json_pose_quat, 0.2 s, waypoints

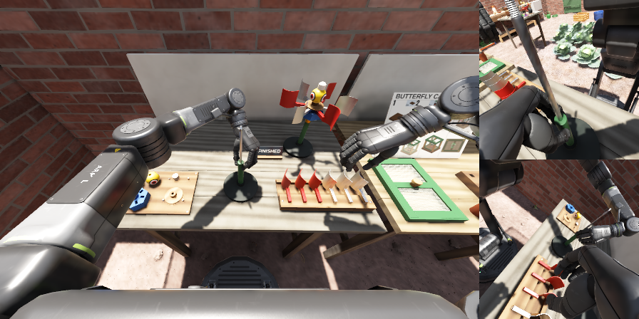R 345 -337 253, 0 0 -100, 1 100 0, 34, tips 15 22 124, 21 72 125, 4 71 125, -12 72 122, -28 74 109. L 431 -7 153, -33 24 -91, 59 81 0, 15, tips 17 -32 124, 21 -63 126, 4 -60 125, -13 -54 122, -28 -56 109. Base. Head 0 50. Camera 70 -3 612, 64 0 -77, 0 -100 0
{"right": {"position": [0.345, -0.337, 0.253], "rotation": [0.002, -0.007, -1.000, 0.002], "gripper": 0.034, "thumb": [0.015, 0.022, 0.124], "index": [0.021, 0.072, 0.125], "middle": [0.004, 0.071, 0.125], "ring": [-0.012, 0.072, 0.122], "little": [-0.028, 0.074, 0.109]}, "left": {"position": [0.431, -0.007, 0.153], "rotation": [0.197, -0.303, -0.930, -0.063], "gripper": 0.015, "thumb": [0.017, -0.032, 0.124], "index": [0.021, -0.063, 0.126], "middle": [0.004, -0.060, 0.125], "ring": [-0.013, -0.054, 0.122], "little": [-0.028, -0.056, 0.109]}, "base": [0.000, 0.000, 0.000], "head": [0.000, 0.871]}

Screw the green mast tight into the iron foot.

{"right": {"index": [0.021, 0.071, 0.126], "ring": [-0.012, 0.073, 0.122], "little": [-0.027, 0.074, 0.109]}, "left": {"rotation": [0.196, -0.299, -0.932, -0.064], "gripper": 0.000, "thumb": [0.016, -0.035, 0.123], "index": [0.021, -0.059, 0.125], "middle": [0.005, -0.058, 0.125], "ring": [-0.013, -0.054, 0.121]}}
